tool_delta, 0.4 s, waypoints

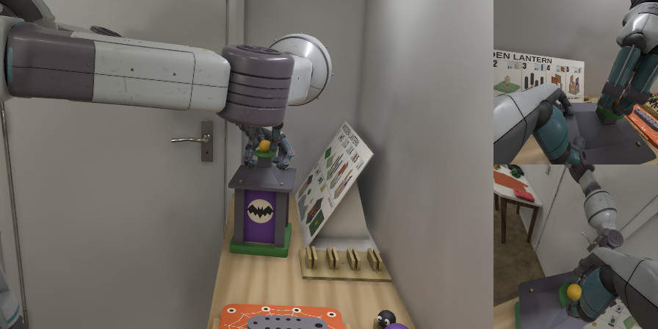R 60 308 1302, 1 100 1, -56 0 83, 39, tips 21 28 153, 34 88 154, 9 88 154. L 68 397 1372, -8 72 -69, -99 0 12, 31, tips 25 -22 138, 24 -93 139, 9 -54 91. Base. Camera 1414, 1 27 96, 100 -2 0

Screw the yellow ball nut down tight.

R499501502500501412501t500500500m500500500 L497500503499500500501t499500500i499499500m500500499 B500500500
